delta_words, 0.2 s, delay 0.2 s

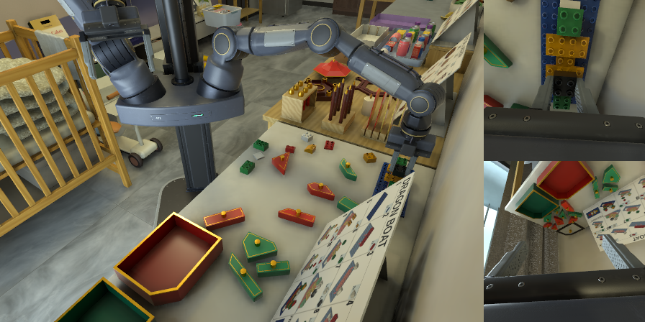R -263 255 641, 17 77 -61, 96 0 27, 110. L 438 601 691, 0 100 0, 87 0 -50, 30. Base. Camera 692, -2 63 78, 100 3 0

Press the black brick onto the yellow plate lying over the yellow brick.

R right 0 L down 13 near 1 close 30 B500500500
